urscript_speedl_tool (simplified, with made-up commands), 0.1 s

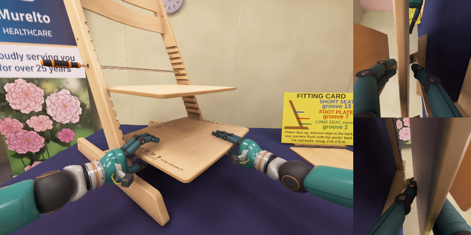R 157 216 497, -55 -3 83, 4 -100 -1, 2, tips 0 5 151, 12 24 158, -12 25 158. L -75 213 402, 70 4 72, -5 100 0, 31, tips 0 7 152, 12 -42 148, -12 -42 148. Base. Head -11 14. Camera 350, 0 25 97, 100 0 0

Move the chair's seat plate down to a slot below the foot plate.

right: speedl(in_tool([0.000, 0.000, 0.000, 0.00, 0.00, 0.00]), a=5)
right: rq_move(241)
right: set_thumb([0.000, -0.349, 0.160])
right: set_index([0.000, 0.052, 0.000])
right: set_middle([0.000, 0.052, 0.000])
left: speedl(in_tool([0.000, 0.000, 0.000, 0.00, 0.00, 0.00]), a=5)
left: rq_move(200)
left: set_thumb([0.000, 0.000, 0.000])
left: set_index([0.000, 0.000, 0.000])
left: set_middle([0.000, 0.000, 0.000])
set_base([0.000, 0.000, 0.00])
set_head([0.00, 0.00])
